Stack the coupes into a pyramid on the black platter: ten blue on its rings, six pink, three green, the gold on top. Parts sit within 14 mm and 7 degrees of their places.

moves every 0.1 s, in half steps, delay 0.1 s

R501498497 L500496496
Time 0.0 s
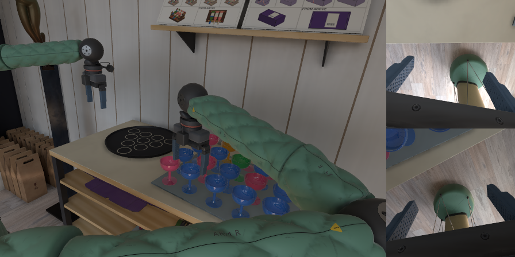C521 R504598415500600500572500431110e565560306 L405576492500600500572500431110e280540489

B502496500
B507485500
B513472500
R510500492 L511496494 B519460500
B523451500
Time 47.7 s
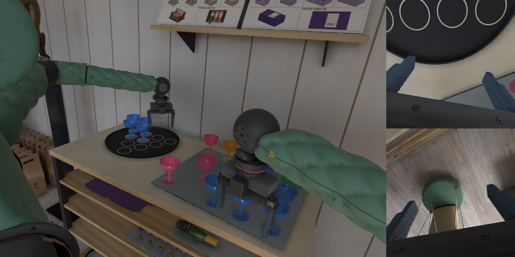C521 R534597357500600500572500431110e603560253 L473618536500600500597500523108e356542490

L581500414500508500500e571490509
L577500416500510500500e573492508
L580500413499510498500e577494508
L581502412499510498500e584496506
L581502414500508500500e586492503
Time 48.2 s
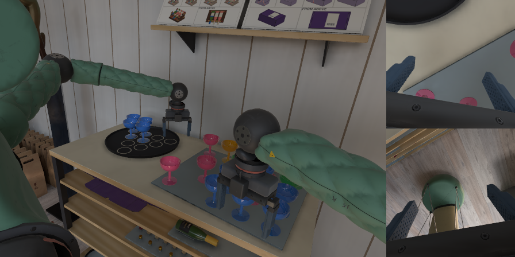C521 R534597357500600500572500431110e603560253 L492619517500600500599500516108e372539492

L581502414500508500500e590494501
L581500412499508498500e593496499
L579500415499508498500e594498496
L577500416500508500500e595500493
L579500415500508500500e602500490
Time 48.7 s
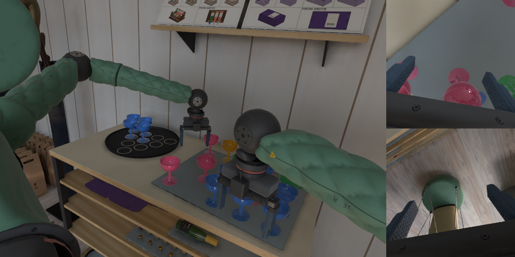C521 R535597356500600500572500431110e603560253 L514620495500600500600500508108e392536491

L579502415500508500500e598502487
L577502416499508498500e599504484
L579502415499508498500e601506481
L576500419500506500500e601506476
L569500426500504500500e592512477
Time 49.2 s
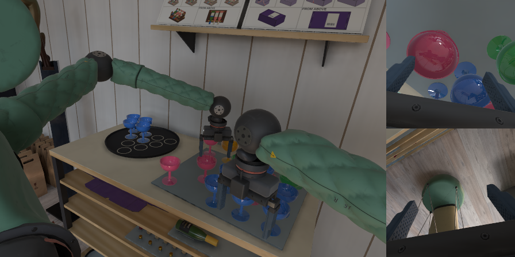C521 R535597356500600500572500431110e603560253 L536621473500600500600500501108e416534486

L554500441499504498500e573512480
L533500461e553510484
L514498481
hold
hold
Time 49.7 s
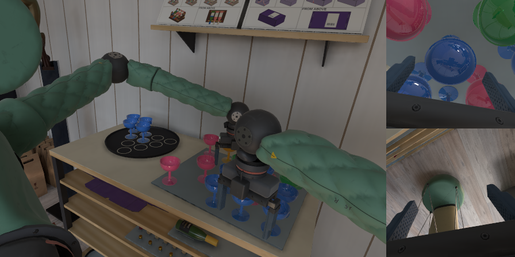C521 R535597356500600500572500431110e603560253 L547621462500600500600500499108e426534483

hold
hold
hold
L496498500
L495500503
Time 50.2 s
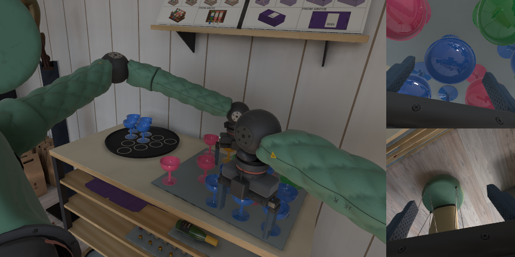C521 R535597356500600500572500430110e603560253 L547621461500600500600500499108e426534483

hold
hold
hold
L495508498500502500496
L495522498
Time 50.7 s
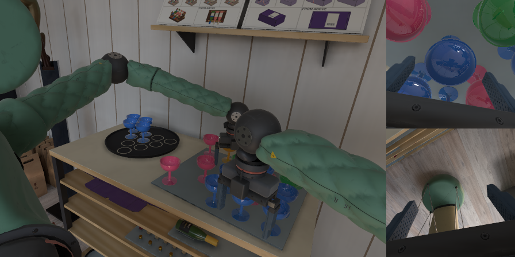C521 R535597356500600500572500431110e603560253 L547622462500600500600500499103e425535484

L496534500500500500496
L498536501
L497530499500500500496
L497518499
L497504499502500499496
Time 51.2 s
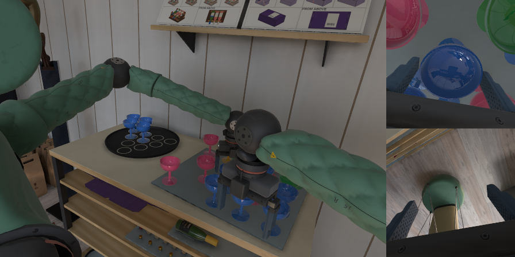C521 R535597356500600500572500431110e603560253 L547631462500600499600500498095e427539485

hold
L497496499500500500496
hold
L497498499500500500496
L497496499
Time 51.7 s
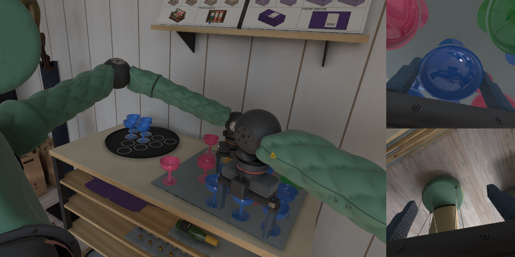C521 R535597356500600500572500431110e603560253 L547631462500600500600500499088e427539484

L496492500500500500496
L496486500e510500497
L497474499e509494495
L497460499e509492495
L497438499e502484495
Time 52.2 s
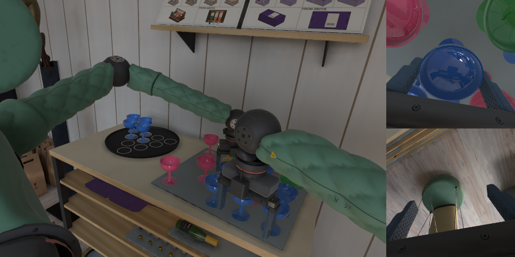C521 R535597356500600500572500431110e603560253 L547627462499600500600501499088e426537484

L496416502e496470493
L491400505e492466493
L481394511e484466495
L460406527500502500500e463472502
L440428545e444482510
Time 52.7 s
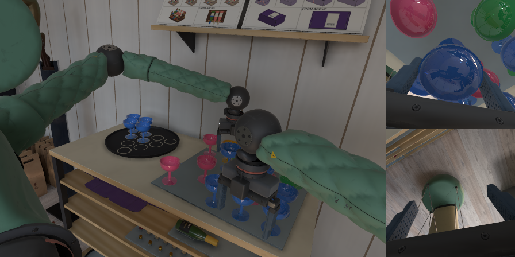C521 R535597356500600500572500431110e603560253 L543603465500600500600500498088e418526483

L423458559499502498500e432498517
L413482566500504500500e423512522
L408504569500506500500e423522522
L410510568500506500500e424524519
L410510565500504500500e425526516
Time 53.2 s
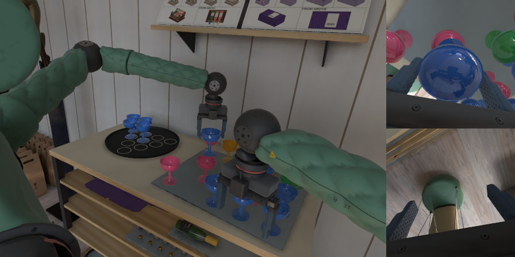C521 R535597356500600500572500430110e603560253 L519599483500600500600500493088e395527488

L409508566501504502500e423524513
L407510567501506502500e428526510
L408512569500506500500e427530508
L410512568500506500500e428530506
L410510565500506500500e433528503
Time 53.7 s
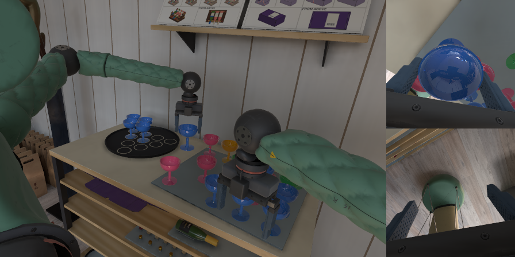C521 R535597356500600500572500431110e603560253 L497602499500600500599500489088e370533490

L410510565500506500500e434528500
L409510566500506500500e435528497
L410510565501508502500e441526496
L410510565501508502500e444524494
L412508564500506500500
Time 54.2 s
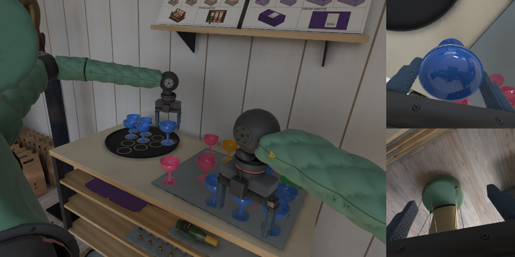C521 R534597357500600500572500431110e603560253 L473606517500600500598500482088e350539488

L412510564500506500500
L412508564500506500500e454524491
L412508564501506502500e458522491
L410508565501506502500e457522489
L412510564e465518490
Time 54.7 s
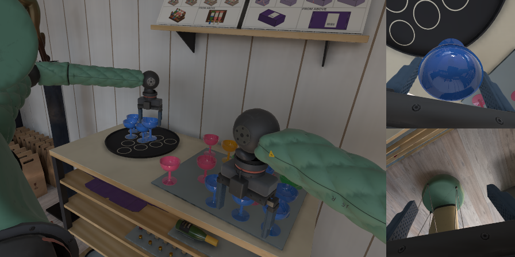C521 R534597357500600500572500431110e603560253 L450609534500600499597500477088e333547484

L410512565500504500500e464518488
L411516567502506499500
L412520564502506499500
L416526562501504502500
L425534555501504502500e489516497
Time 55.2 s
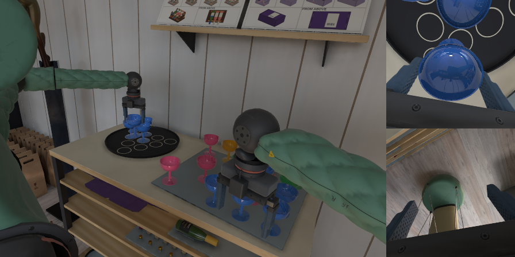C521 R534597357500600500572500431110e603560253 L424616554500600499596500472088e322553480

L433544548e495512498
L456542531
L477534513
L492518502
hold
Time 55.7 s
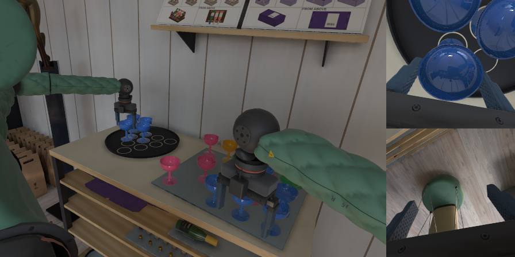C521 R534597357500600500572500431110e603560252 L416626560500600500596500471088e319556479

hold
hold
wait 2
L503496496
hold
hold
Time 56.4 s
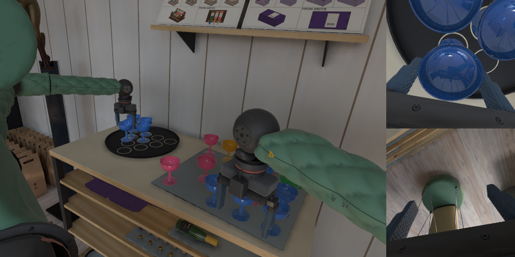C521 R534597357500600500572500431110e603560252 L416626560500600500596500471088e319556479

L500494496
hold
L501496497
L502506499
L501516502
L501522502
L502518499
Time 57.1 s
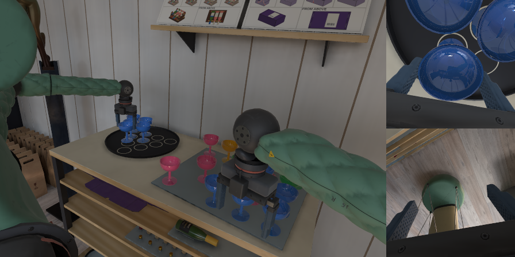C521 R534597357500600500572500431110e603560252 L416629560500600500596500472088e320557479

L501512497
L501506497
hold
hold
hold
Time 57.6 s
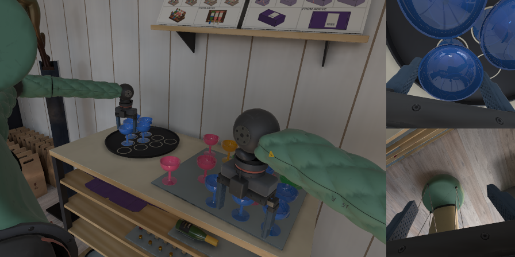C521 R534597357500600500572500431110e603560252 L416632561500600500596500472088e320558480

L500498496500502500520
hold
hold
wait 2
L499494498
L499482498
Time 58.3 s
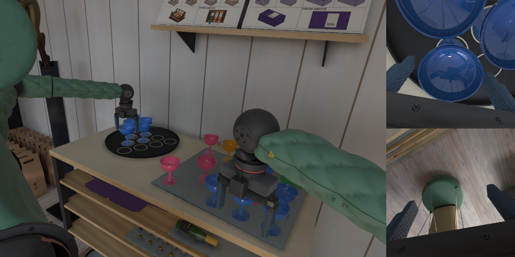C521 R534597357500600500572500431110e603560252 L417632560500600500596500471108e320558480

L501460497
L508436489e511482503
L519420476500502500500e510474501
L536430457500506500500
L557458434500510500500
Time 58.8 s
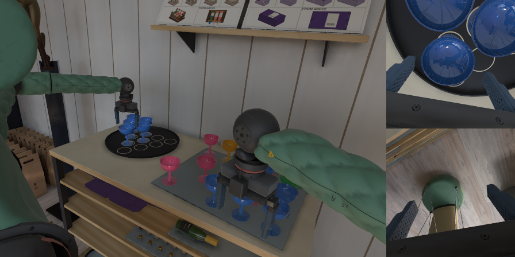C521 R534597357500600500572500431110e603560252 L419619558500600500595500470108e320554479

L570488420500514500500
L578498414500516500500e533486514
L579500411500516500500e538482515
L579500411500518500500e547484520
L577500412499518498500e550486520
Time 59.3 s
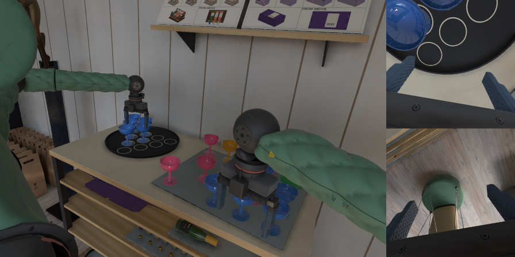C521 R534597357500600500572500431110e603560253 L440617535500600501590501456108e325551482

L579500411499520498500e555482520
L576500415500520500500e562480521
L577500412500522500500e567484522
L579500411499522498500e572484522
L577500412499522498500e573486521
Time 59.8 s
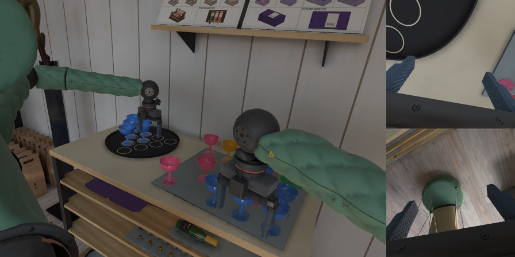C521 R534597357500600500572500431110e603560253 L462618512500600500580500440108e338547486

L575500413500522500500e580482520
L576500415500522500500e586482519
L578500414499522498500e589484517
L579500411497522499500e596486516
L579500411500522500500e599486514
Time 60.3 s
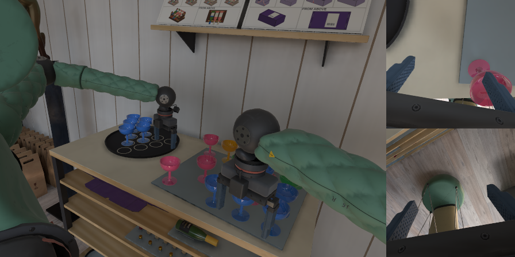C521 R534597357500600500572500431110e603560253 L480619492500600500567500426108e357542490

L577500412500522500500e600488511
L573502414499522498500e600490507
L575502413499520498500e607490503
L578500414500520500500e612492500
L578500414500520500500e608496497
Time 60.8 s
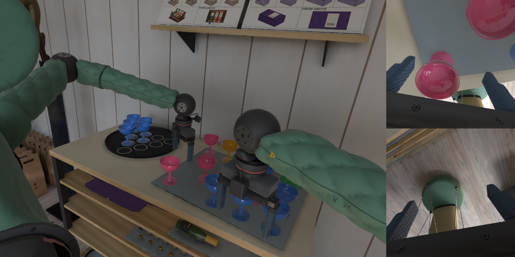C521 R535597356500600500572500430110e603560253 L501620470500600500552500414108e382537492

L574500416499518498500e610500492
L574502416499516498500e608498488
L574500416499516498500e612498484
L570500420500514500500e604500481
L559500433500510500500e591508482
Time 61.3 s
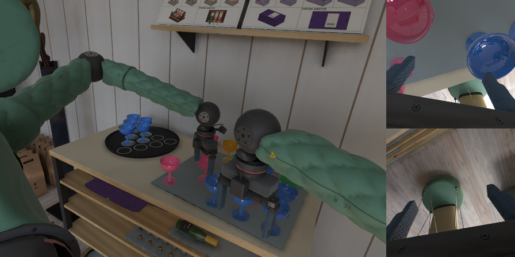C521 R535597356500600500572500431110e603560253 L522621448500600500537500407108e409535488

L544500448499508498500e569510485
L523498471
L507498487
hold
hold
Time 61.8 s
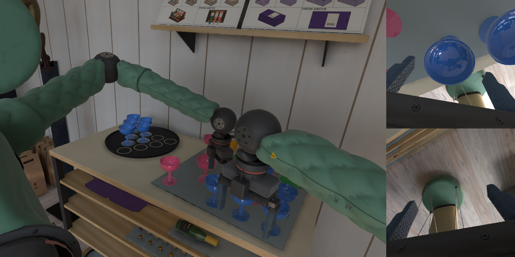C521 R535597356500600500572500431110e603560253 L531621439500600500533500406108e417535486

hold
hold
hold
L494498501
hold
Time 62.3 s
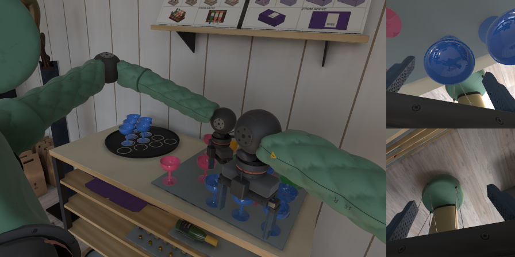C521 R535597356500600500572500430110e603560253 L531621439500600500533499406108e417535486

L495498503
hold
hold
L497510499500500500496
L497524499
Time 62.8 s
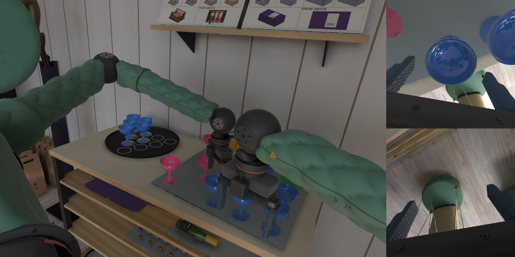C521 R535597356500600500572500431110e603560253 L531622439500600500533499406108e417536487

L497536499
L497538499502500499496
L497530499
L497518499500500500496e515512498
hold
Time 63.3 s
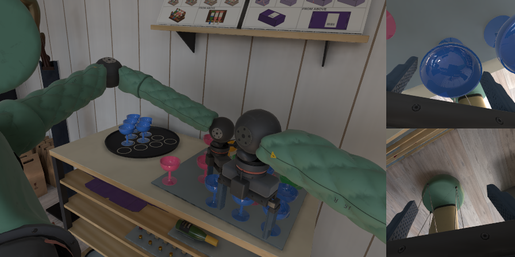C521 R535597356500600500572500431110e603560253 L531631439500600500533500406096e419540487

L497498499500500500496
hold
L496498500500500500496
hold
L497496499500500500496
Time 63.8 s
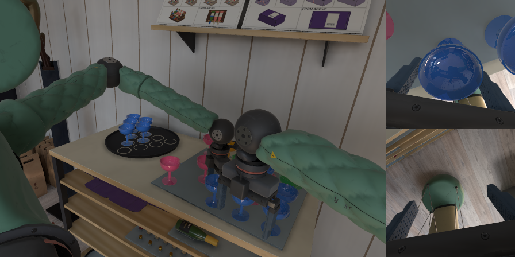C521 R535597356500600500572500431110e603560253 L530631439500600500533500406088e419540487

L497492499
L497486499500500500496
L498476501
L498462501
L495440503
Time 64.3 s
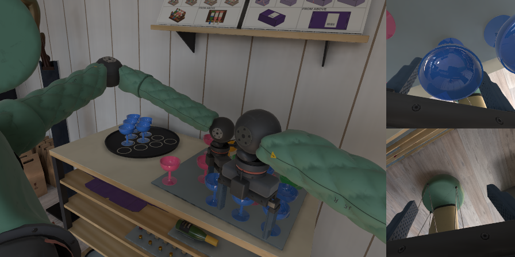C521 R535597356500600500572500431110e603560253 L531628439500600500533500406088e418538487

L492420507e488470495
L489406517e481462495
L484396529500502500500e471464498
L475406546e460474502
L466420562e453484505
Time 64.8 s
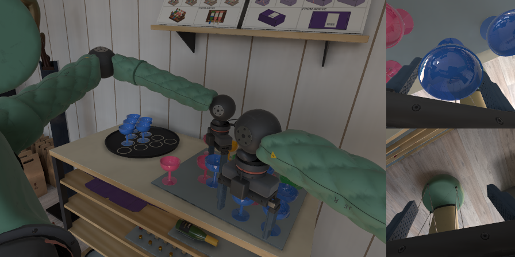C521 R535597356500600500572500431110e603560253 L528606444500600500532500405088e409528486

L458442580e444498510
L454460591500502500500e441506512
L450486596e443518513
L452500595e448524513
L450512596502502499500e448528513
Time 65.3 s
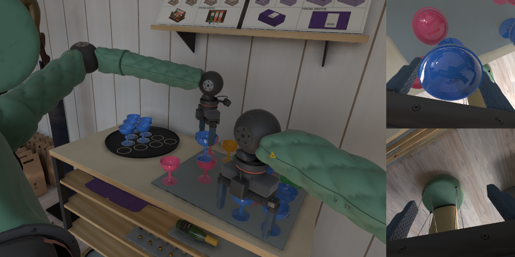C521 R535597356500600500572500431110e603560253 L516596469500600499531499405088e391529489

L450518596e454530512
L449522594500502500500e460532511
L450524596500502500500e462534510
L452522595e467528507
L450522596503502501500e469528506
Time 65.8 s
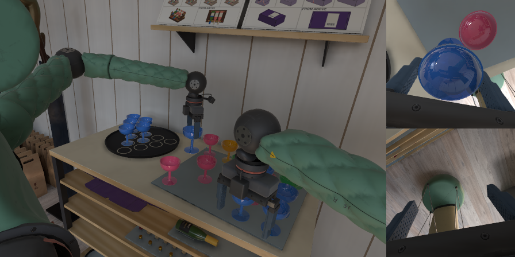C521 R535597356500600500572500431110e603560253 L504601492500600499530499404088e376536491

L452522595503504501500e473528506
L452522595e478528505
L453520592500502500500e484524504
L452520595e486524503
L453520592500502500500e490522503
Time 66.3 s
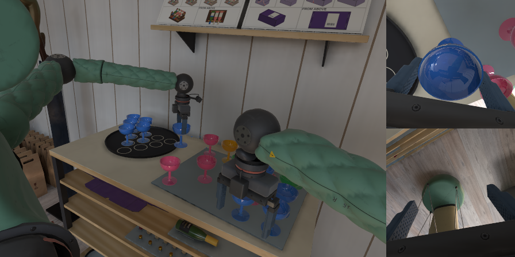C521 R534597356500600500572500431110e603560253 L491608517500600499527500404088e366542492

L452522595e493524504
L453522592502502499500e501526506
L452522595e505520504
L452522595502502499500
L453520592
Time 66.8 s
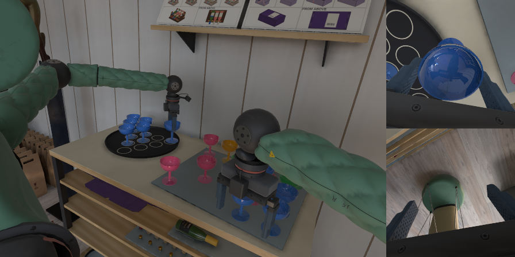C521 R534597357500600500572500431110e603560253 L479615543500600499526499403088e362547492

L453520592501502502500
L453520592501504502500e529518507
L454522594e532516505
L454518591e538518507
L456518586e540524506
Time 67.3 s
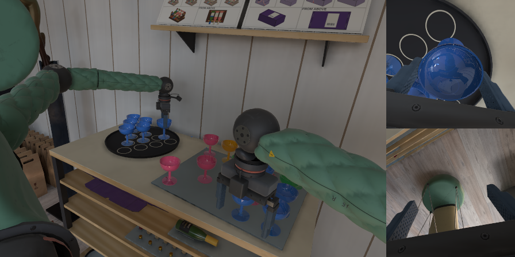C521 R534597357500600500572500431110e603560253 L466621568500600499523499403088e365551493

L461516579502502499500e545526507
L470512562e548522508
L481506540
L490498519
hold
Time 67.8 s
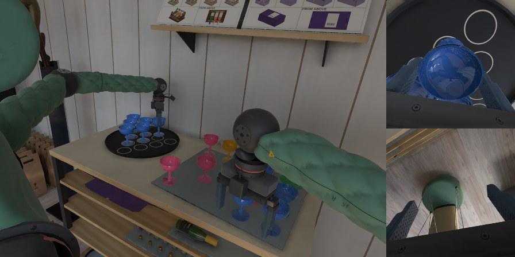C521 R534597357500600500572500431110e603560252 L457626586500600499523499403088e369555494

hold
hold
hold
hold
L502496495
L503494494
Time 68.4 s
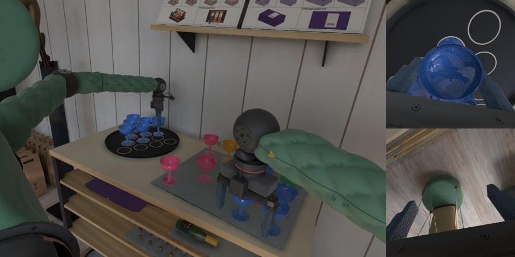C521 R534597357500600500572500431110e603560253 L457626586500600500523500403088e369555494

hold
hold
hold
L498506496
L495518496
L495522496
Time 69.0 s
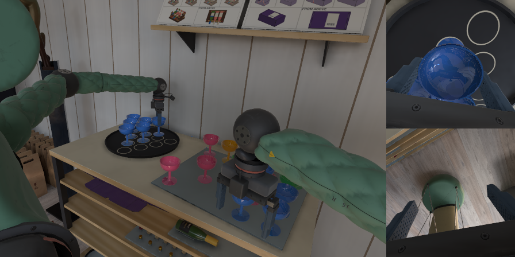C521 R534597357500600500572500431110e603560253 L457627585500600500523500403088e369556494

L496520497
L498512496
L500506496
hold
hold
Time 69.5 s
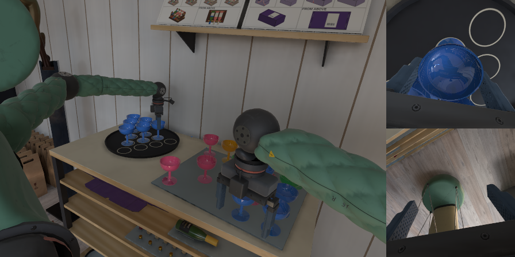C521 R534597356500600500572500431110e603560253 L457632585500600500523500403088e369558494

L499498498500500500500
hold
L499498498500500500520
hold
hold
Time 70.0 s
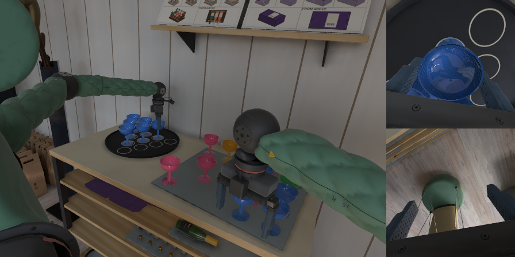C521 R534597357500600500572500431110e603560253 L457632585500600500522500403100e369558494

L500496496
L500490496
L500472496
L502450495e522482499
L510430485503496501500
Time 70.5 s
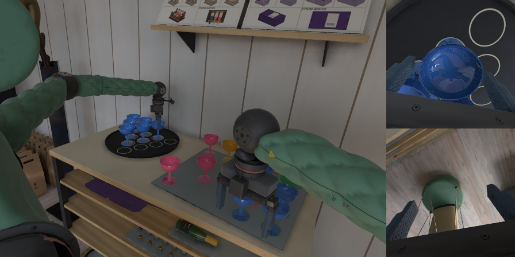C521 R534597357500600500572500431110e603560253 L457629585500600500523500403108e369555494

L526420472501494502500
L547440453500488500500
L567470436500484500500e538492502
L579492424500480500500e545492503
L583500422500476500500e552494503
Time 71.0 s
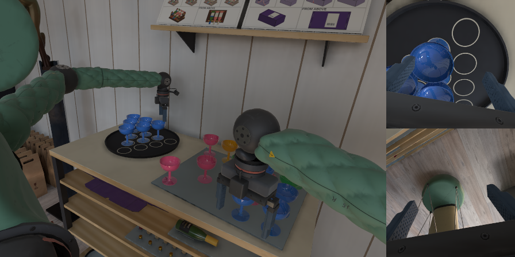C521 R534597356500600500572500430110e603560253 L469616575500600501532501405108e371549493

L582500421500474500500e554494502
L580498422500474500500e553498501
L580498422499472498500e560496501
L582500421499470498500
L585498421500470500500
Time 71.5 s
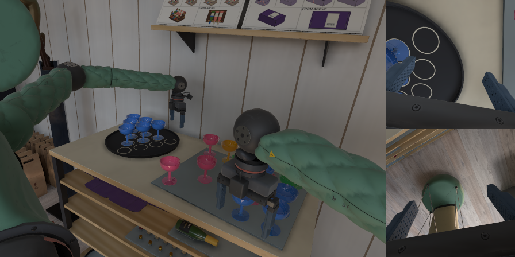C521 R534597357500600500572500431110e603560253 L490617555500600500554500416108e380546493

L581500423500470500500e574496498
L580500422500468500500e573498496
L580500422499468498500e577496494
L578502423499468498500
L583498422500466500500
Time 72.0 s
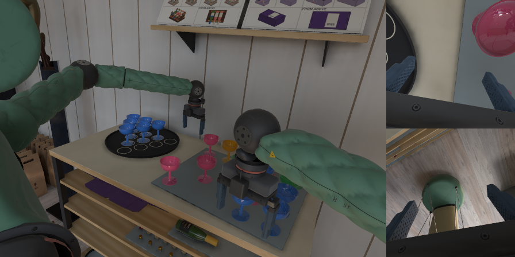C521 R535597356500600500572500431110e603560253 L513618535500600500576500435108e395543492

L578500425500466500500e585500488
L581500423500466500500e587498484
L579500424500468500500e586502482
L580502422499468498500e590506480
L579502424499468498500e590508478
